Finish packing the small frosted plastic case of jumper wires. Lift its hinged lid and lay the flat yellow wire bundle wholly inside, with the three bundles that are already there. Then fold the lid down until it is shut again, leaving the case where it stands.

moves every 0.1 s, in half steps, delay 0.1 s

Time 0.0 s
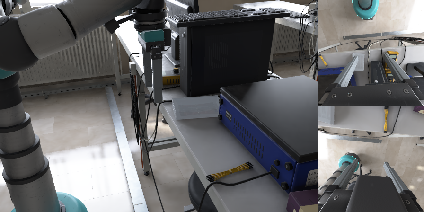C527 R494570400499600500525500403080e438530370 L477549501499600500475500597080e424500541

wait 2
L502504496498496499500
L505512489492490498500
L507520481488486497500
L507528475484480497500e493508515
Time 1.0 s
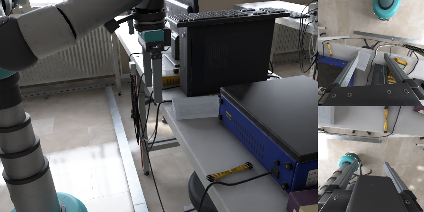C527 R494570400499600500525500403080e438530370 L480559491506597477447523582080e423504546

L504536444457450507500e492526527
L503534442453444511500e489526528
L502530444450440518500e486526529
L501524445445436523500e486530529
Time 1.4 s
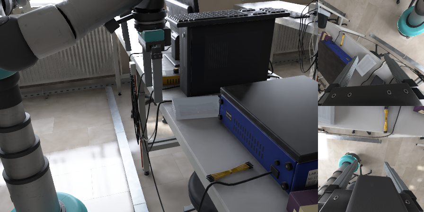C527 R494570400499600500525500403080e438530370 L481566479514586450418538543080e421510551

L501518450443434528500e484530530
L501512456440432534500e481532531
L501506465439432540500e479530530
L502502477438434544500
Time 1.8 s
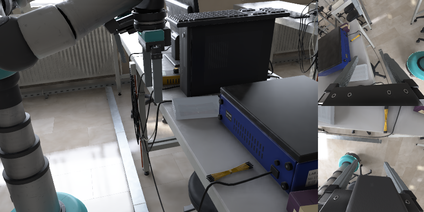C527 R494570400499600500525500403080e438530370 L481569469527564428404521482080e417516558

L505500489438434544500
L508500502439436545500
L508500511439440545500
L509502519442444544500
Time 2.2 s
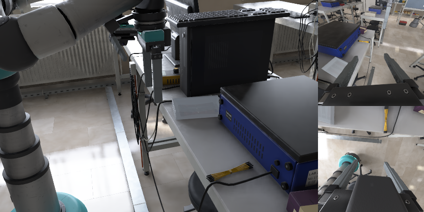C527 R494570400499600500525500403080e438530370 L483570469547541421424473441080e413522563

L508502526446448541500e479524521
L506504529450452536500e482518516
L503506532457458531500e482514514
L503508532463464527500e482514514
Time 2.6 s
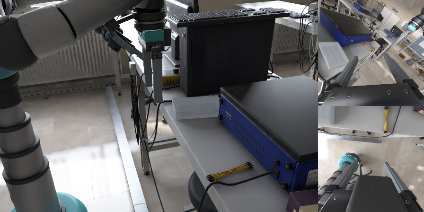C527 R494570400499600500525500403080e438530370 L484571475565528429459434437080e408526567

L502508529468470522500e486510511
L502508525475476517500e490510507
L500504518482484511500e494506504
L499502511490490507500e497502501
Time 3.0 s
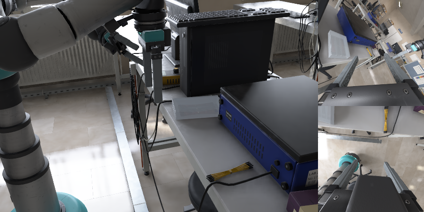C527 R494570400499600500525500403080e438530370 L484572481574523437480418447080e406528568

L500502504496496503500
hold
hold
hold
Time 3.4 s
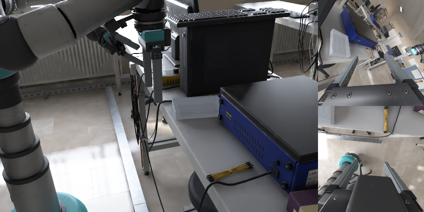C527 R494570400499600500525500403080e438530370 L484573481575523438482417448080e405529569

hold
R501502503
R504506511503504499500
R505512522508508497500
R509518533513512495500
R510524544518518495500
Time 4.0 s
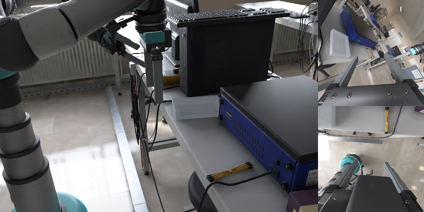C527 R495571404501600504521503402080e438531370 L484573481575523438482417448080e406529569

R512528559522524495500
R511532571529528496500e498512499
R510532582534534498500e494508495
R507530589540540503500
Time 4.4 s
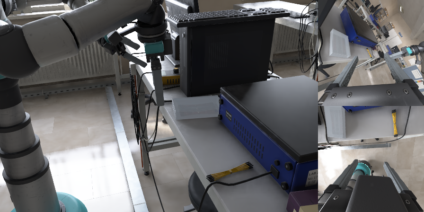C527 R497578417506598521503520402080e438534370 L484573481575523438482417447080e406529569

R503526598545544508500
R498524605550548512500e494524499
R495516606552554520500e489520495
R494508603557558529500e489518495
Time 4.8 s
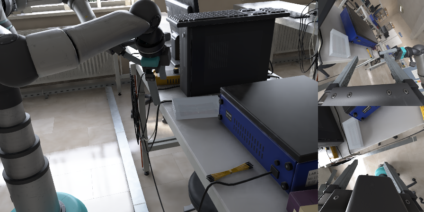C527 R497583439512587549469550419080e436539370 L484573481575523438482417447080e406529569

R494502599561560535500e490524498 L500500500
R494496590564560543500e488524497
R496490580565562550500
R500486566565562555500
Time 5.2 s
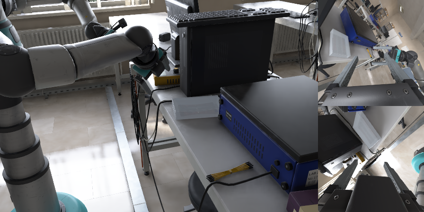C527 R496583459519563576426560469080e434544369 L484573481575523438482417447080e406529569

R502484552565562559500
R507484536564560561500
R511488523562556562500
R513494510561554564500
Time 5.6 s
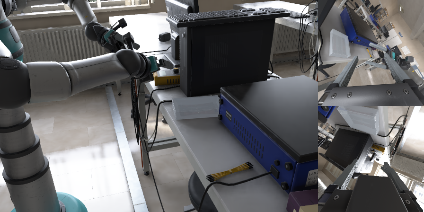C527 R497581469535536587407522529080e431549369 L484572481575523438482417447080e406529569

R514500498558552560500
R518506486555548557500
R516510481551544552500e486518498
R514516475546542548500e490510498
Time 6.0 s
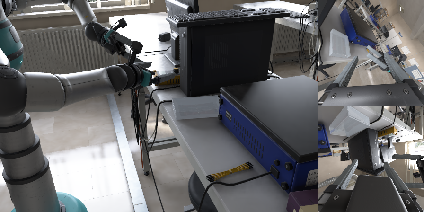C527 R500581468555520581427464558080e428552368 L484572481575523438482417447080e406529569

R511516472541538541500e491506496
R508518473535532534500e490510498
R505518476528526526500e492508498
R503514479521520521500
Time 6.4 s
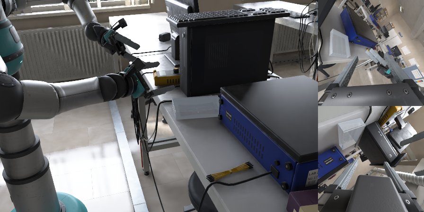C527 R502585462570516569458430558080e426554367 L484572481575523438482417447080e406529569

R500512485515514516500
R502506492509510509500
hold
hold
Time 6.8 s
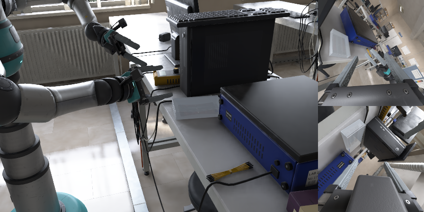C527 R502587460575517564471421554080e425555367 L484572481575523438482417447080e406529569

hold
R503504499505506504500 L503510504498494504500
R504510500507510508500 L508522506495486506497
R504512502509512509500 L510526507492484507500
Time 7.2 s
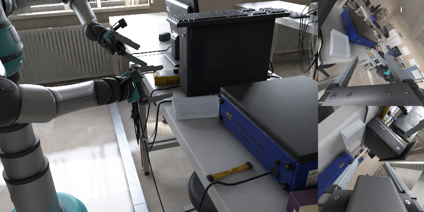C527 R503587460577517562475419553080e425556368 L484574482576524440485416448080e407529568

R505512503511514510500 L512526508491484509497
R505514504515518511500 L513532510490480511500
R505518503516522514500 L515538511488476512496
R507520503517526517500 L518546513487470514500
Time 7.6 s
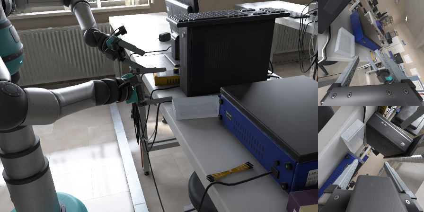C527 R504590460582518554487413548080e426560371 L487581483582526449498412453070e409534565

R507522503518526517500 L519548516486468516497e523528475
R507524503521528516500 L519550516485468517500e523526473
R508524502521528516500 L519552516485468517496e522528473
R507524503520528518500 L517552515485468517500
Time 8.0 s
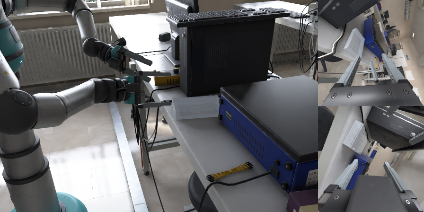C527 R505595461589522540507407535080e427568378 L491591487589531466518408465063e414540560

R507522503520528518500 L517552515486468516496
R505524503520528518500 L517552517484468515500
R505524503520526518500e508522535 L515550516486470516500
R504520502516520514500 L512538512490476513500
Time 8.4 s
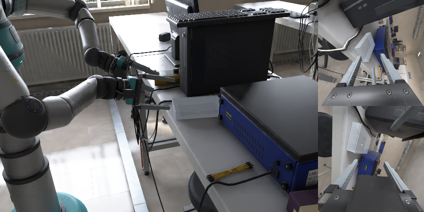C527 R507600461592529525525405518080e428574386 L495602490591539483536408482059e417548554

R504512502511516510500 L510528507491482509500
R502510501509512509500 L506522505492486507500
R501510503507510508500 L506520507495486506496
R504510502507510508500 L506520505495488506500
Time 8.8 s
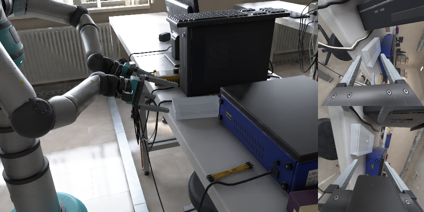C527 R507603462592535517534406506080e428576390 L497608492589544493544410493059e418552550

R502510501508510506500 L506520505495488506500
R502506501505506504500 L503514504
R500502500 L500504500
hold
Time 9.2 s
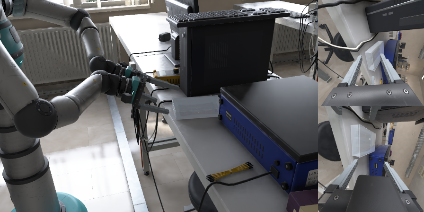C527 R508605462592538514538408500080e429577392 L498612493588547497547412498055e419553548

hold
hold
hold
R505504498497500492500 L520506505500500500482e508494493
R512510497492498483500 L538512509500500500464e511496485
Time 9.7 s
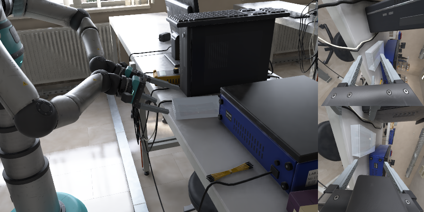C527 R508605462592536513536407501080e428578392 L499612493588547497547412498053e419553548

R519514498490496478500 L548514511500498500500e510502483
R522516499489496475500 L546516510500498500462e511504481
R530516501490496478500 L548516511e513504477
R539516503492496483500 L552516511500500500474e512504475
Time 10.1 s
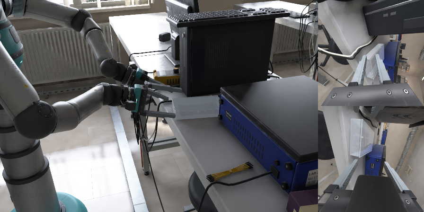C527 R513609462597521514520402509080e427580395 L509615496588547498547412499017e422553544

R543512507495498491500 L553516509e514506469
R541508512 L547512504
R525502514 L529506494
R507500514 L511502485
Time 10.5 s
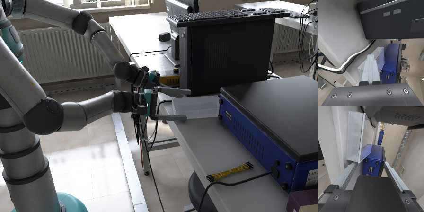C527 R521610464597517514516402511080e430580400 L519618496588547498547412499000e424554537

R497500521 L501500478
R497500525 L501500474
R497500534501498503500 L501500465
R498500543502496510500 L498500453
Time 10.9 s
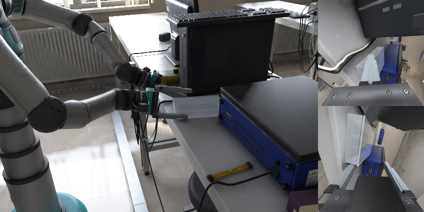C527 R521610466598518511517402513080e431581403 L520618495588547502547412499000e425555535

R500502542503494521500 L497500450
R502504543505492531500
R502504543508490535500
R502504543508490535500
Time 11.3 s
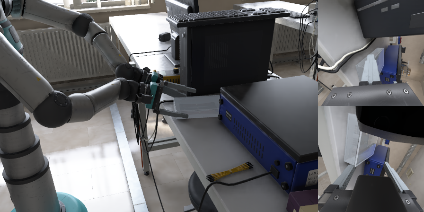C527 R524611466593536507535408518080e435577405 L520618495589546504546411499000e426555533

R502506543510492536500
R503506541510494536500
R502506538510496536500 L492502455
R501504531512496532500 L492502461
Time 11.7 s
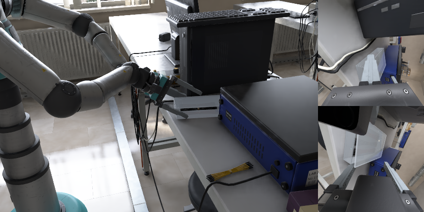C527 R526613466581559504557420520080e441572407 L520618495589546504546411499000e426555533

R500500518514496522500 L489502475
R498496504 L489502490
R499494493 L492502503
R500496487 L495500511
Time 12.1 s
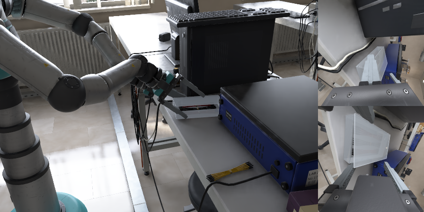C527 R526613465575566508564425518080e443569406 L519618495588547499547412499000e425555536

R500500487 L499500513
hold
hold
hold
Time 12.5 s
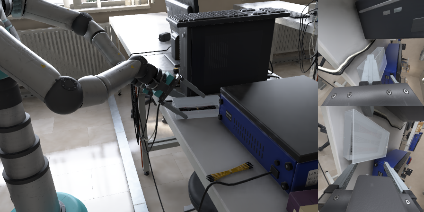C527 R526613464575566509564425516080e442569404 L519618497588547498547412499000e424555538

R494496499498500486500 L476498500e496494514
R487490500495500473500 L453496498
R479488503494498466500 L444494496
R479486503493498464500e476522489 L446496497
